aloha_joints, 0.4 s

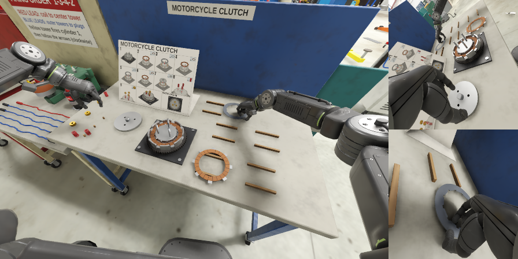R joints 84 30 -105 56 105 -35 -14, 688 -175 2, 0 0 -100, 82 57 0, 8, tips 14 24 91, 15 51 92, 5 38 53, -8 36 47, -18 35 43. L joints 109 64 -116 59 138 -81 -84, 531 442 152, 0 0 -100, -30 95 0, 27, tips 13 -12 105, 13 -66 105, 5 -36 62, -8 -34 56, -18 -33 50. Torso joints 691. Base. Camera 133 9 509, 66 7 -75, 10 -99 0
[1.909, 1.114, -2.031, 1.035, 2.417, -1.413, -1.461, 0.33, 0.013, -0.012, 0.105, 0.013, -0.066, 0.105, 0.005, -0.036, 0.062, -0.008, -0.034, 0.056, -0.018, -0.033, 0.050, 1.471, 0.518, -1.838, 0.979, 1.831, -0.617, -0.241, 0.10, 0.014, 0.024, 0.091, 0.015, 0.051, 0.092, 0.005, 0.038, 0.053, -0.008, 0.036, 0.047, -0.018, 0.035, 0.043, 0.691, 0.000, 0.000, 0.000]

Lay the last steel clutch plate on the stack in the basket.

[1.909, 1.113, -2.031, 1.034, 2.417, -1.412, -1.461, 0.33, 0.013, -0.012, 0.105, 0.013, -0.066, 0.105, 0.005, -0.036, 0.062, -0.008, -0.034, 0.055, -0.018, -0.033, 0.050, 1.462, 0.579, -1.815, 1.008, 1.837, -0.629, -0.284, 0.00, 0.015, 0.031, 0.087, 0.016, 0.044, 0.088, 0.005, 0.038, 0.053, -0.009, 0.036, 0.047, -0.018, 0.035, 0.043, 0.691, 0.000, 0.000, 0.000]
